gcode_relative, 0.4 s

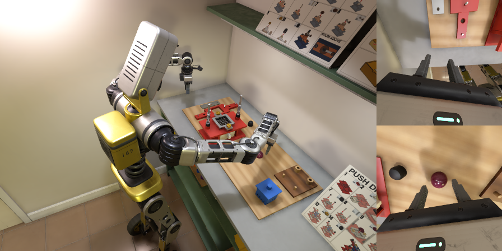R 581 -272 60, 0 0 -100, 27 -96 0, 60. L 509 280 183, 0 0 -100, -50 -87 0, 42. Base. Camera -258 -700 987, 46 59 -66, 79 -62 0

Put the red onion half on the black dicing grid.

T1 G91 G1 X-0.2 Y0.5 Z-24.3
